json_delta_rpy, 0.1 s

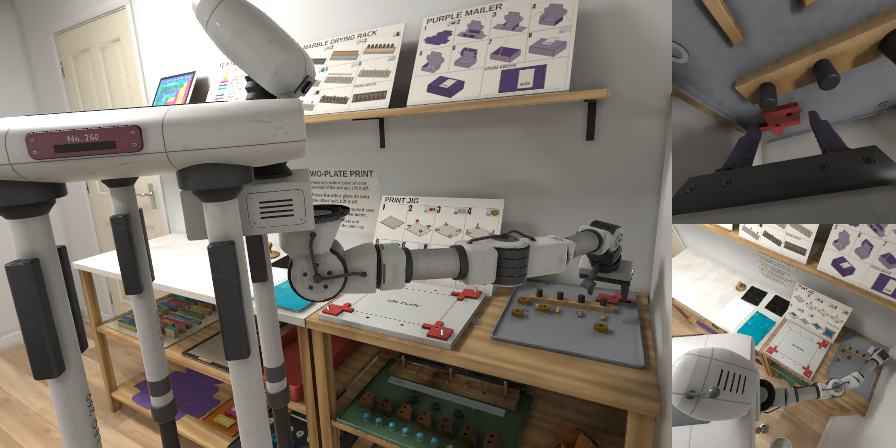R 1009 260 833, 38 37 -84, -69 72 1, 67. Base. Camera 238 -739 1326, 5 97 -23, 99 -7 -7

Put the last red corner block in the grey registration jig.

{"arm": {"position": {"x": 1.2, "y": 1.5, "z": -3.2}}}
